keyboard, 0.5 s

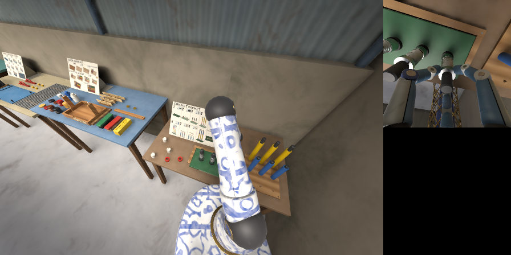R 230 796 412, -1 100 -1, 81 1 -59, 27, tips 0 -22 145, 18 11 145, -20 11 146. Base. Camera 917, 0 75 66, 100 0 0

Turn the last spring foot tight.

> k1 e59 x15 index 0 -1 -1
